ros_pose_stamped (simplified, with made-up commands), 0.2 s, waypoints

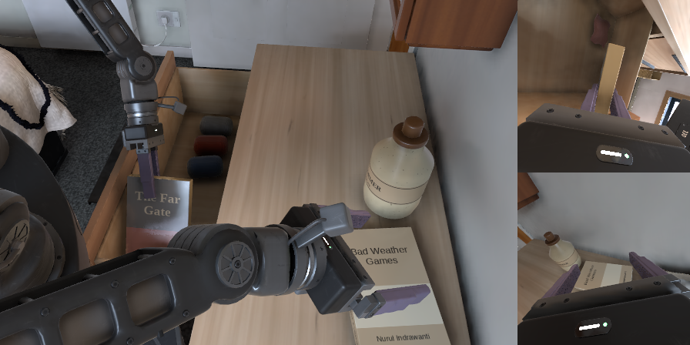R 458 -488 455, 83 -17 -53, -20 -98 0, 110. L 341 7 195, -31 -55 -78, -54 -57 62, 26. Camera 150 -638 944, 40 54 -74, 80 -60 -1
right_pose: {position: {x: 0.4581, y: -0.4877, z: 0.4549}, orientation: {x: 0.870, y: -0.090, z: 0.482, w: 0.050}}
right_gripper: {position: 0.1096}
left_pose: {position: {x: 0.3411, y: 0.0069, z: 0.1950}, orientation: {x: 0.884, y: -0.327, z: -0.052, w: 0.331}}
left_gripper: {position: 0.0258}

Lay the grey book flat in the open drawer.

right_pose: {position: {x: 0.4581, y: -0.4876, z: 0.4552}, orientation: {x: 0.870, y: -0.090, z: 0.482, w: 0.050}}
left_pose: {position: {x: 0.3384, y: 0.0063, z: 0.1734}, orientation: {x: 0.883, y: -0.327, z: -0.052, w: 0.334}}
left_gripper: {position: 0.0002}
